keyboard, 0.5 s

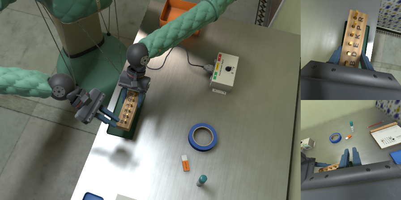R -109 985 410, 78 51 -36, -41 -1 -91, 11. L -59 1118 550, -14 87 -48, -96 1 29, 52. Camera 1194, 1 89 45, 100 -1 0

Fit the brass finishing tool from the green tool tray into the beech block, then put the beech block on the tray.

L> a11 f36 w14 q2 x14
